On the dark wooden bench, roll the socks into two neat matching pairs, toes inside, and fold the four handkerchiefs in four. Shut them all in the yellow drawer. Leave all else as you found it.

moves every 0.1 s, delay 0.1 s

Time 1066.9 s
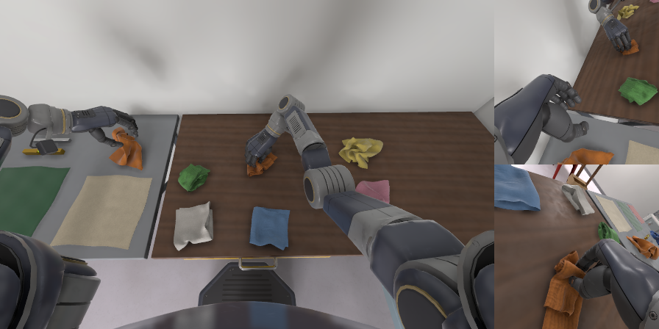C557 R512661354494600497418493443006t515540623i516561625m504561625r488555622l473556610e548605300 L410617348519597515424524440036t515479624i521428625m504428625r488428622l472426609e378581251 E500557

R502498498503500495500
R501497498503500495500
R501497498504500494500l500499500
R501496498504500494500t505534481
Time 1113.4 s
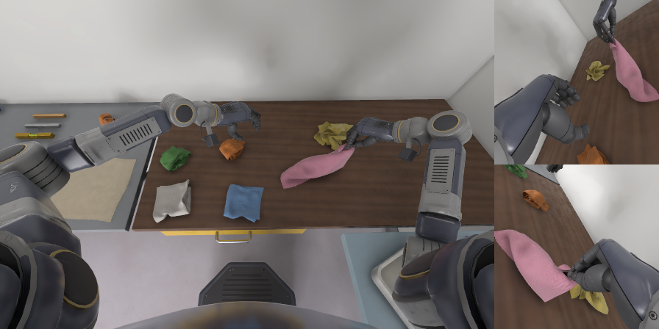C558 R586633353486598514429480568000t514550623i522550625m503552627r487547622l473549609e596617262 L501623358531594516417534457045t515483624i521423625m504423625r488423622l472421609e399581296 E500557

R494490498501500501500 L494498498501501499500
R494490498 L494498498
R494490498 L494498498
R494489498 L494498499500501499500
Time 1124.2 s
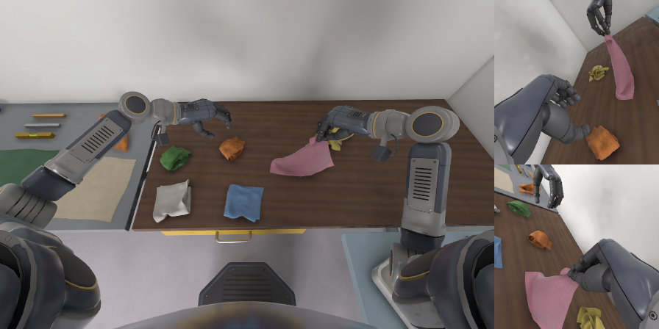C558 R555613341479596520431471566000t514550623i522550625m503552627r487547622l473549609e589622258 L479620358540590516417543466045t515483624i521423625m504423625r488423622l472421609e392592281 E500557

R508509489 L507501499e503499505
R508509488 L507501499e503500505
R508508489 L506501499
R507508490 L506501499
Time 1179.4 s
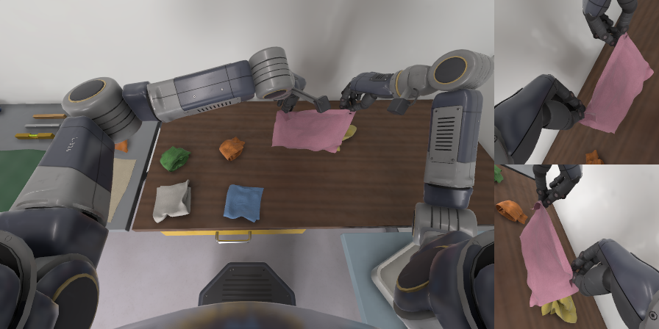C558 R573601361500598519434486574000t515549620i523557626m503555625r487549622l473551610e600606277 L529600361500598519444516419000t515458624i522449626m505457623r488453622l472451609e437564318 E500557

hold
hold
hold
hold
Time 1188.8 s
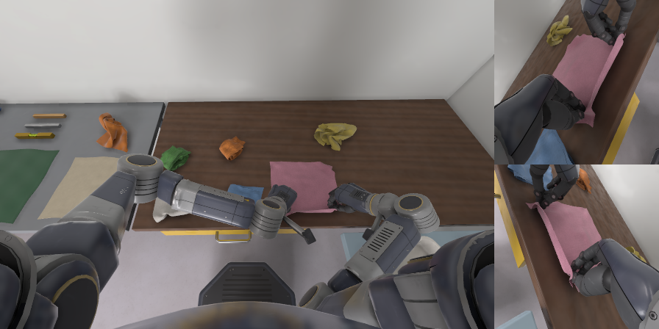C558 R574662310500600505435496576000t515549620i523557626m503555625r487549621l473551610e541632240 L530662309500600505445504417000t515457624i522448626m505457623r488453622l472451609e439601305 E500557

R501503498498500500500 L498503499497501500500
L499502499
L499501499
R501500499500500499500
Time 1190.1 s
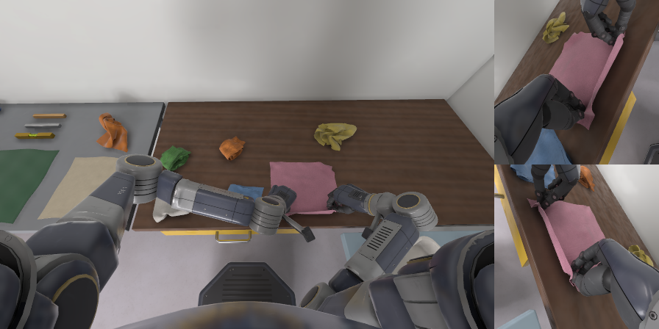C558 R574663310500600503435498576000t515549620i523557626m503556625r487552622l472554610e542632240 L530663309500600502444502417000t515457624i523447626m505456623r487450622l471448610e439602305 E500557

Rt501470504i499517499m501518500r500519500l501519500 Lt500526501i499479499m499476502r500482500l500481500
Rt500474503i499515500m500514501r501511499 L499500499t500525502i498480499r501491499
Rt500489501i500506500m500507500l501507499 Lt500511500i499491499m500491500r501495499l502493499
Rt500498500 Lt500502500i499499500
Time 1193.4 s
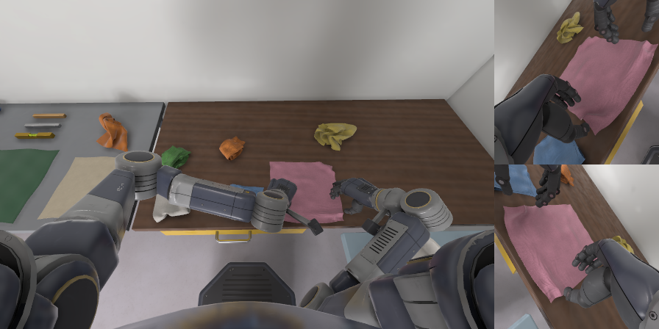C558 R575651311500600503451498587040t515519624i521575625m504575625r488575622l472577609e543632240 L528651311500600503452502412040t515481624i521426625m504426625r488425622l472423609e439599306 E500557

R502486508499501500500 L497487507499499500500
R503487509 L496488509
R503488510 L496488511
R502489511 L496489511
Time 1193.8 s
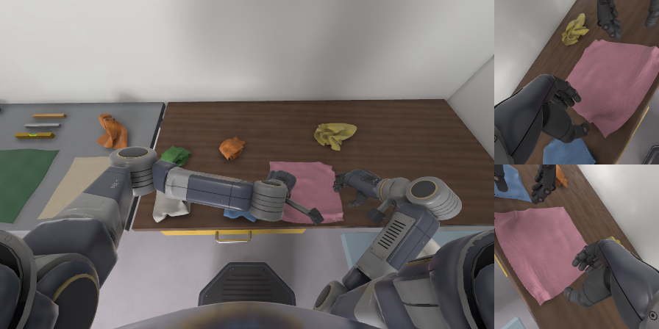C558 R577645315500600502452499588040t515519624i521575625m504575625r488575622l472577609e552633241 L527645315500600502453501412040t515481624i521426625m504426625r488425622l472423609e437597308 E500557

R503490511499499500500 L495490511499500500500e493491504
R503491511 L495491511
R503493510 L496493510
R502494509 L497494509
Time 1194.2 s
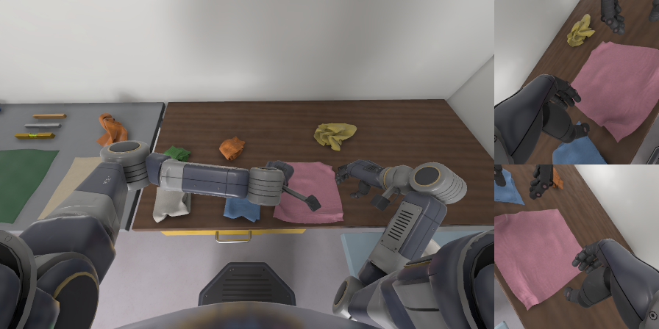C558 R578642320500600500451500587040t515519624i521575625m504575625r488575622l472577609e563632244 L525642320500600501453500412040t515481624i521426625m504426625r488425622l472423609e435594309 E500557

R501495508 L497495508
R501496507 L497496507
R501497505 L497497506499500500500
R501498503500501500500 L498498503
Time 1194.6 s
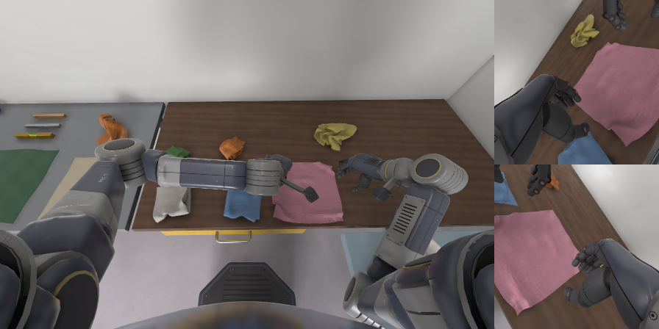C558 R579640324500600500451500587040t515519624i521575625m504575625r488575622l472577609e567631246 L524640323500600500453500412040t515481624i521426625m504426625r488425622l472423609e433593309 E500557

hold
hold
hold
R499502499500501500500 L500502500500499500500
R498505501500502500500 L501505501500498500500
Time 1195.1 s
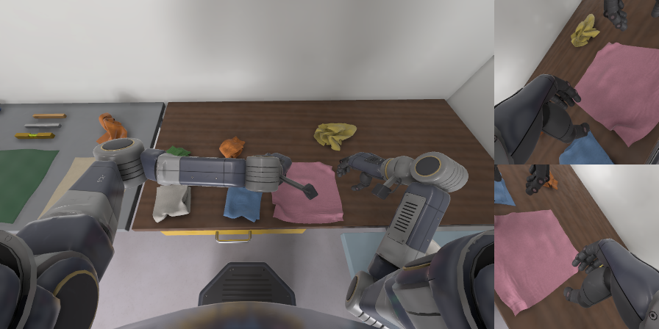C558 R579640324500600500452500588040t515519624i521575625m504575625r488575622l472577609e567631246 L524640324500600500453500412040t515481624i521426625m504426625r488425622l472423609e433593309 E500557

R497507502500503500500 L501507502501497499500
R497507501500504499500 L501508503501496499500
R497508502500505499500 L501509503500495500500
R497509502500505500500 L502509503500494500500e507502500
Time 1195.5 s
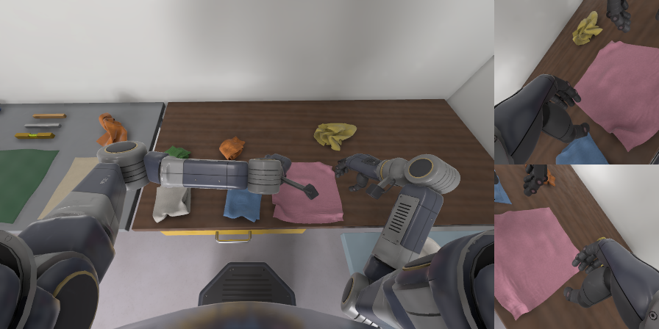C558 R578643325500600500457500590040t515519624i521575625m504575625r488575622l472577609e564632244 L525644325500600500458500409040t515481624i521426625m504426625r488425622l472423609e435595308 E500557

R497511503500506500500 L502511504500494500500
R496512503500507500500 L502512504500494500500
R496513503500507500500 L502513504501493500500
R497513503500508500500 L502513504501492500500
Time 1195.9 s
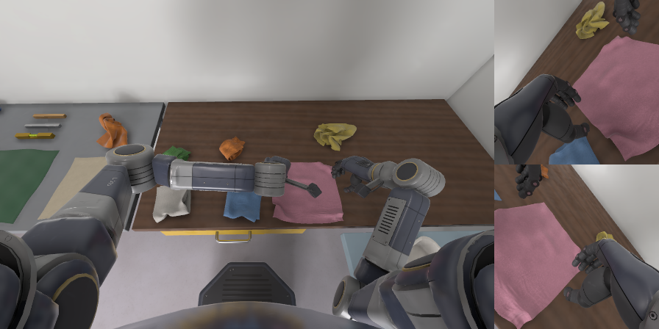C558 R577649327500600500465500594040t515519624i521575625m504575625r488575622l472577609e558633243 L526649327500600500467500406040t515481624i521426625m504426625r488425622l472423609e439597307 E500557

R498513502500509500500 L501513503500491500500
R498513501501508500500 L501513502500491500500
R499512500501506499500 L500512500500494499500
R499511499 L499512499500497499500e503503499
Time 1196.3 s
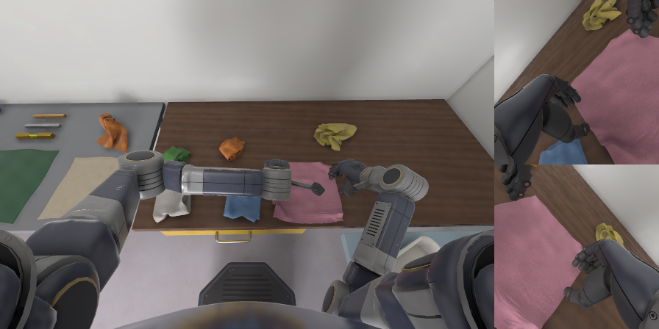C558 R576655328500600500477500597040t515519624i521575625m504575625r488575622l472577609e552633241 L527655329500600500479500402040t515481624i521426625m504426625r488425622l472423609e442601305 E500557

R499510499500501500500 L499511500501499500500
R500510499 L500510499
R500509499 L500508499
R499507499 L499507499
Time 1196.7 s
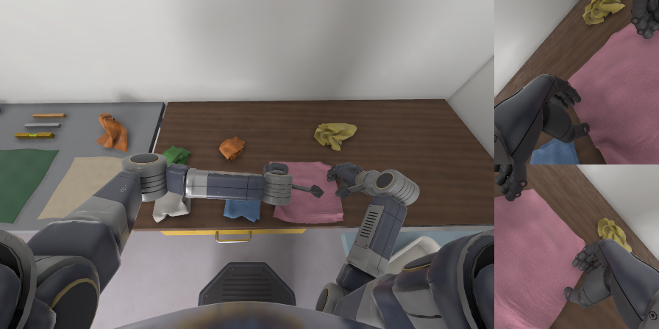C558 R576660328500600500479500598040t515519624i521575625m504575625r488575622l472577609e549633240 L527660329500600501481501402040t515481624i521426625m504426625r488425622l472423609e443602305 E500557

R499506499 L499506499
R499505499 L499505499
R500504499 L499504499
R500503499 L499504499
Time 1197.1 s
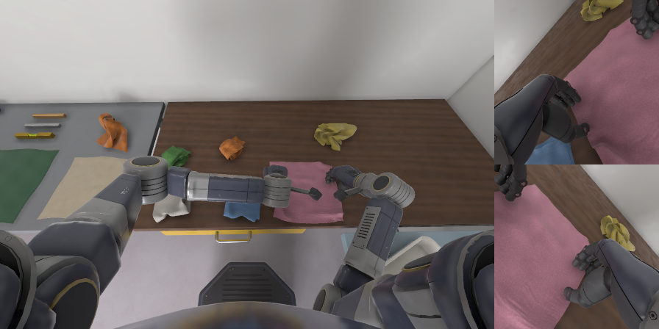C558 R576662328500600500479500598040t515519624i521575625m504575625r488575622l472577609e548633240 L527662329500600501481501402040t515481624i521426625m504426625r488425622l472423609e443603304 E500557

R499502499 L500503500
R499502499 L500502499
hold
L499500499
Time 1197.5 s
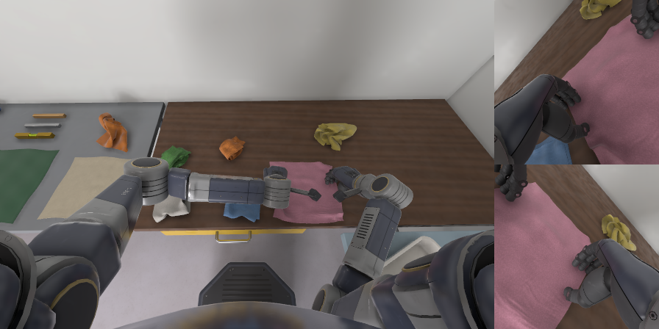C558 R576664328500600500479500598040t515519624i521575625m504575625r488575622l472577609e548632239 L527664329500600501481501402040t515481624i521426625m504426625r488425622l472423609e443603304 E500557

hold
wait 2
R499501499 L500501499
hold
R500501499 L499501499
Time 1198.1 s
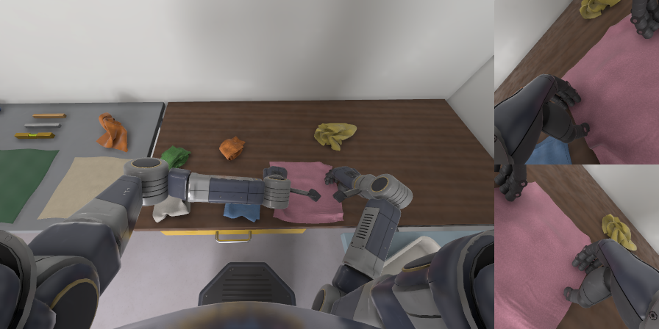C558 R576664328500600500479500598040t515519624i521575625m504575625r488575622l472577609e548632239 L527664329500600501481501402040t515481624i521426625m504426625r488425622l472423609e443603304 E500557

R500501499 L499501499
R500501499
L499502499t500499500
R500502499
hold
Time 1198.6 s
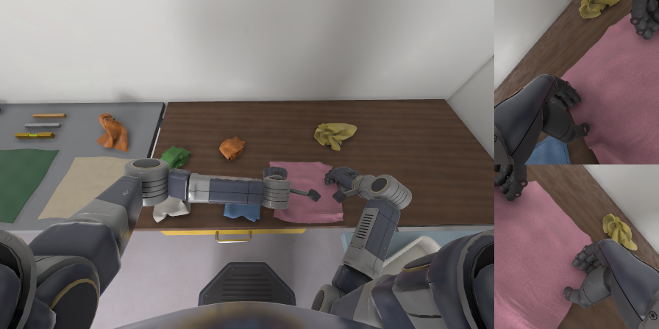C558 R576664328500600500479500598040t515520624i521575625m504575625r488575622l472577609e548632240 L527664329500600500481501402040t515480624i521426625m504426625r488425622l472423609e443604304 E500557

Rt499500500
Lt499500500
Rt499499500i500499500
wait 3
L499501500
hold
hold
Rt499504500i500494500m500495500r500494500l500494500 Lt500495500i500505500m500505500r500505500l500505500
Rt500504500i500495500
Rt500504500i500494500m500495500r500494499l500494500 Li500505500m500505500r500505500l500505500
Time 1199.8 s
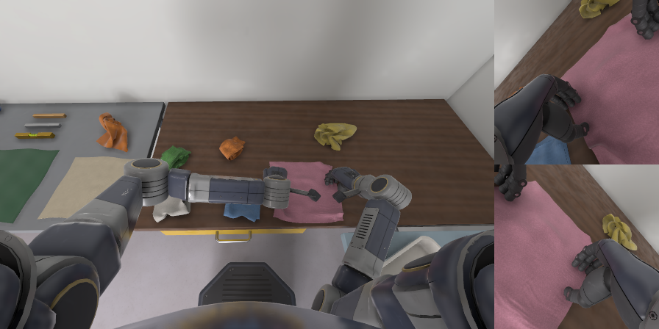C558 R576664328500600500479500598035t515521624i521571626m504571625r488570622l472573609e548632240 L527664329500600500481500402034t515478624i521430625m504429625r488429622l472427609e443603304 E500557

Rt500504500i500494500m500495500r500494499l500495500 Lt500496500i500505500m500505500r500505500l500505500
Rt500504500i500494500r500495500l500495500 L500502500t500496500i500505500m500505500r500505500l500505500
Rt500504500i500494500m500495500r500496500l500495500 Lt500495500i500505500m500505500r500505500l500505500
Rt500504500i500493499m500495500r500496500l500495500 Lt500495500i500505500m500505500r500505500l500505500
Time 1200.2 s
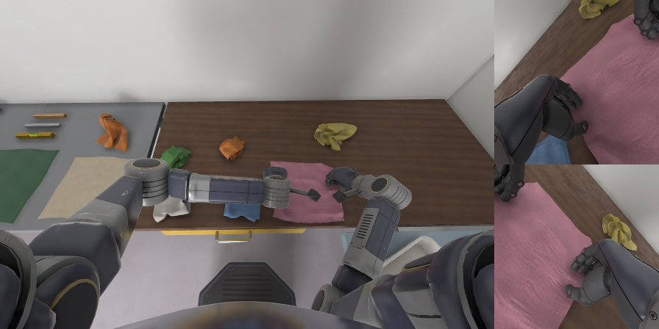C557 R577664328500600500479500598026t515525624i521566626m504565625r488564622l472566609e548632240 L527664329500600500481500402025t515476625i521436625m504435625r488435622l472433609e443603304 E500557

Rt500505500i500493499m500495500r500495500l500495500 L499501500t500494500i500505500m500505500r500505500l501505500
Rt500505500i500494500m500495500r500495500l500495500 Lt500494500i500505500m500505500r500505500l501505500
Rt500505500i500496500m500495500r500495500l500495500 Lt500494500i500505500m500505500r500505500l500505500
Rt500506500i500496500m500495500r500495500l501495500 Lt500494500i500505500m500505500r500505500l500505500
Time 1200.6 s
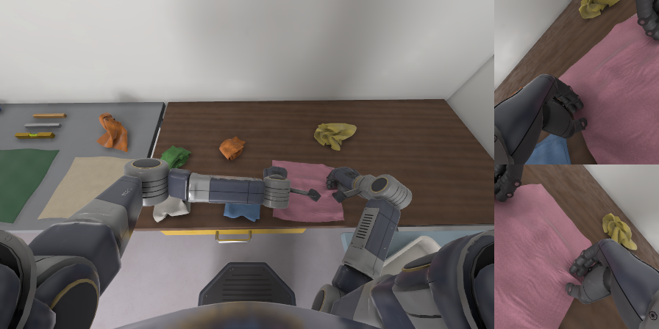C557 R577664328500600500479500598015t515529625i521558625m504559625r488558622l472560609e548633240 L527664329500600500481500402013t515470625i521442626m504442625r488441622l473439609e443604304 E500557

Rt500506500i500495500m500495500r500495500l501495500 L499502500t500494500i500506500m500505500r500505500l500505500
Rt500506500i500495500m500495500r500495500l500495500 Lt500494500i500506500m500505500r500505500l500505500
R499502500t500507500i500495500m500495500r500495500l500495500 Lt501493500i500506500m500505500r500506500l500505500
Rt500507500i500494500m500495500r500495500l500495500 Lt501493500i500506499m500505500r500506500l500505500
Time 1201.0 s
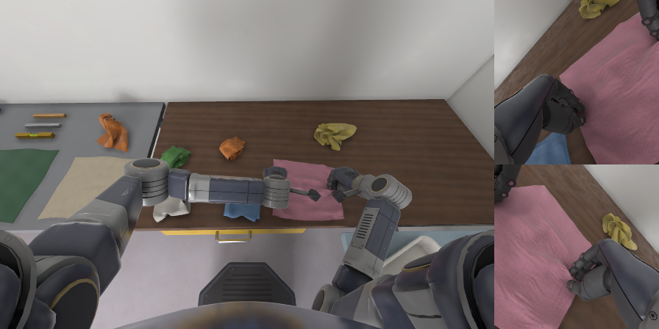C557 R577664328500600500479500598003t515534625i521553626m504553625r488552622l472554609e548633240 L527664329500600501481501402001t515464625i521448626m504448625r487448622l472446609e443604304 E500557

Rt500507500i500494499m500495500r500495500l500495500 Lt500493500m500505500r500505500l500505500
Rt500508500m500495500 Lt500492499i500503499m500504500
Rt502519493i499490496m500495497 L499502500t500491499
Rt504535484i497481491m501490494 Lt502482493i499509496m501504497
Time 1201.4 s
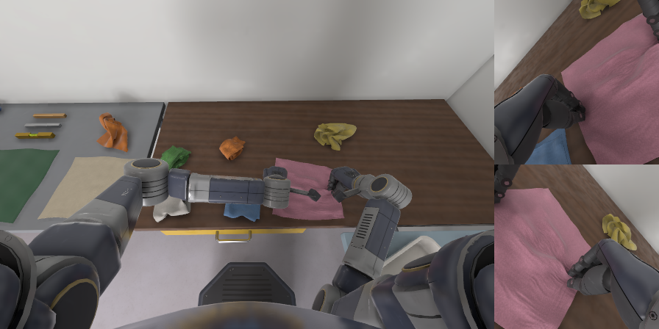C557 R577664329500600500479500598000t515536626i522551626m504550627r488547622l472549609e548633240 L527664329501600501481501402000t514460626i521450626m504452626r487453622l472451609e443604304 E500557

Rt506545474i496474487m501486492 Lt504467484i498519491m501509494
R499502499i496476487 Lt506456475i497525487m501512493
R499502499 Lt507458477
R499502499 Lt507461478
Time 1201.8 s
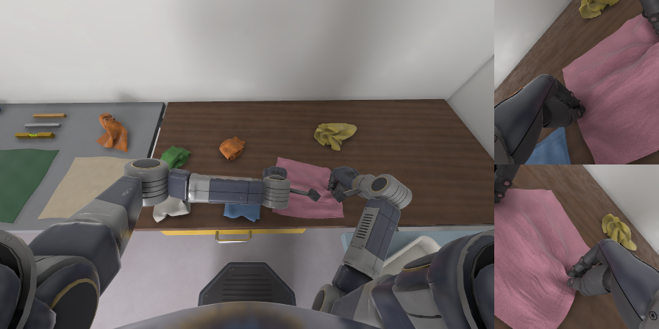C558 R577664329501600500479500598000t515537626i522550626m506551626r488547622l472549609e548632240 L527664329500600501481501402000t514452624i522450626m504453625r487453622l472451609e443604304 E500557

L500501499
Li496525487
hold
R499503499
hold
hold
R499502499
hold
hold
R499503499
hold
R499502499
hold
hold
hold
R499503499
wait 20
R499500499 L500499499
R499498499 L500496499
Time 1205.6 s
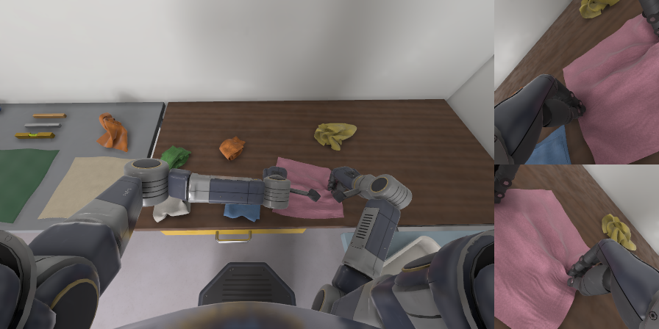C557 R577664329500600500479500598000t515537625i522550626m506551627r488547622l472549609e548633240 L527664329500600501481501402000t514452624i522450626m505452625r487453622l472451609e443604304 E500557

R499494500 L500493499
R499491499m499485492 L500490498
R498489499501500500500 L499488498
R499487500t505543476 L499487498
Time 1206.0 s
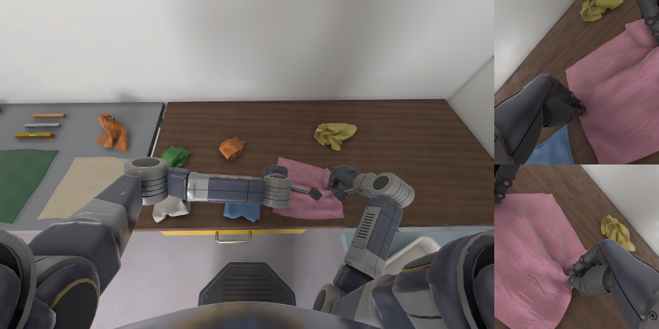C558 R576661328500600500479500598000t515539625i522551626m504548626r488547622l472549609e548633239 L527660328500600501481501402000t514452624i522450626m505452626r487453622l472451609e443603304 E500557

R499488500 L500488498501499500500
R499490500i496474487 L500490499t501505501i499500500m499497500r500496500l500496500
R499492500501500501500 L500492499
R499494499 L499494499
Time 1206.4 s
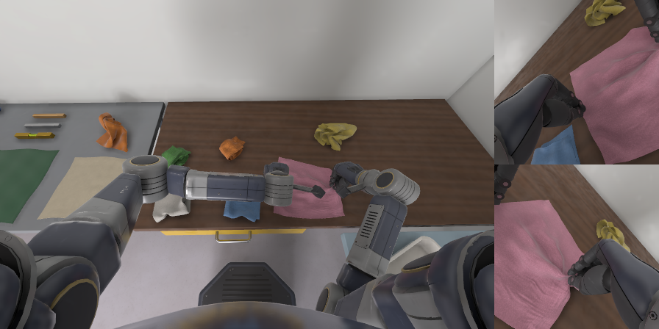C558 R576656329500600501479499598000t515540625i522551626m504548626r488547622l472549609e551633240 L527656328500600501482502402000t514456625i522448626m504451625r487450622l472448609e443602305 E500557

R500496499 L499496499t501498499i499503499m500499500
Lt501495498i499504498m500501499
L500500499i499504498
Lt501496499i500503499
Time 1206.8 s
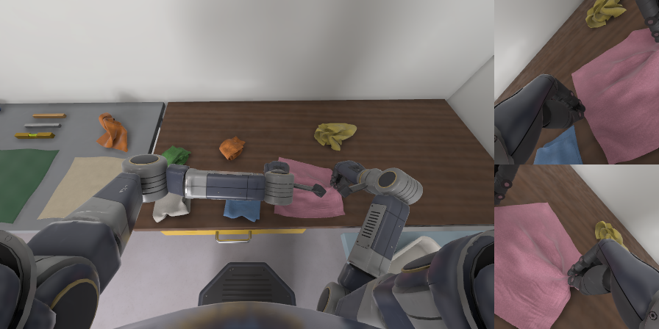C558 R576656329499600501479498598000t515540625i522551626m504548626r488547622l472549609e551633240 L527655328500600502482502402000t514456624i521448626m504450625r487449622l472447609e443602305 E500557

Lt501498499
Li500503499m500501500
Lt501499499i500502499m500500501
Lt501498499m500501500
Lt501497499m500500499
Li499502499m500500499
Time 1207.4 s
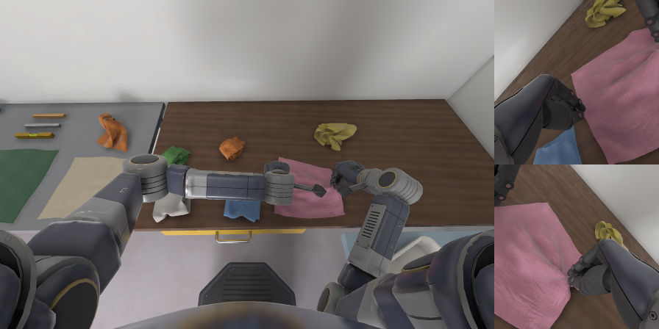C558 R576656329499600501479498598000t515540625i522551626m504548626r488547622l472549609e551633240 L527655328500600501482501402000t514457624i522448626m504450625r487449622l472447609e443602305 E500557

Li499503499
Li500502499r500499500
R499500499 L500500500t500506500i500494501m500493501r500492500l499493501
L501500501500501500500t500518501i501484501m500482501r500482501l499486501e502496503
R500501499 L501500502t500525501i500480501m500479501r500479500l501483500
R501501500 L501500502t500519500i499483499m500484500r500487499l501488500
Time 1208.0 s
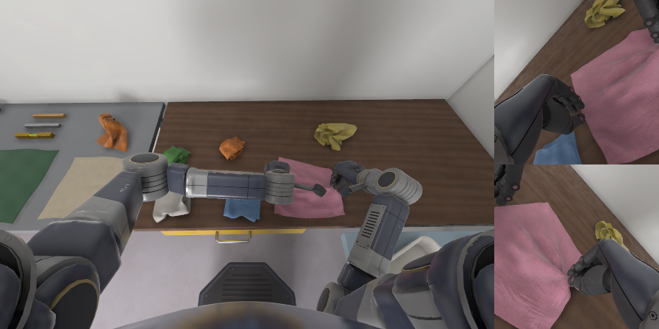C558 R576656329499600501479498598000t515540625i522551626m504548626r488547622l472549609e551633240 L528656329500600501481501402023t514472625i522434627m504434626r487432623l471434610e444601306 E500557

R500501500 L502500502500501500500i499491499r500493499l501491499
R500501499 L503500502l500493499
R500502499 L503501503500501500500t501500500m500499500
R501502500 L503501504499501500500
